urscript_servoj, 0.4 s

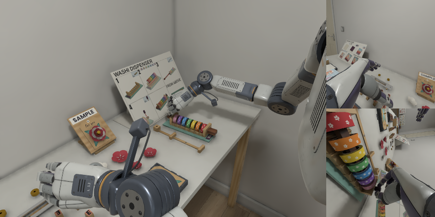R joints 10 37 5 77 81 -59 -118, 588 -425 62, 68 -13 -73, 19 98 0, 3, tips 15 32 124, 17 58 126, 6 43 70, -10 41 62, -22 39 56. L joints 2 23 -14 132 -4 -58 77, 540 170 254, 61 -50 -61, -77 -57 -30, 96, tips 15 12 123, 21 -106 124, 4 -106 125, -13 -107 122, -28 -104 102. Torso joints 760. Base. Camera 221 396 597, 39 -78 -50, -90 -43 -3
servoj([0.1702, 0.6448, 0.0836, 1.3509, 1.4080, -1.0244, -2.0597]) # right
rq_move(246) # right
set_thumb([0.015, 0.032, 0.124]) # right
set_index([0.017, 0.058, 0.126]) # right
set_middle([0.006, 0.043, 0.070]) # right
set_ring([-0.010, 0.041, 0.062]) # right
set_little([-0.022, 0.039, 0.056]) # right
servoj([0.0270, 0.4083, -0.2524, 2.3002, -0.0633, -1.0143, 1.3513]) # left
rq_move(0) # left
set_thumb([0.015, 0.012, 0.123]) # left
set_index([0.021, -0.106, 0.124]) # left
set_middle([0.004, -0.106, 0.125]) # left
set_ring([-0.013, -0.107, 0.122]) # left
set_little([-0.028, -0.104, 0.102]) # left
set_torso([0.760])
set_base([0.000, 0.000, 0.0000])

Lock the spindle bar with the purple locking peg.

servoj([0.1717, 0.6367, 0.0810, 1.3328, 1.4105, -1.0180, -2.0795]) # right
rq_move(254) # right
set_thumb([0.016, 0.036, 0.123]) # right
set_index([0.016, 0.055, 0.125]) # right
set_little([-0.021, 0.039, 0.056]) # right
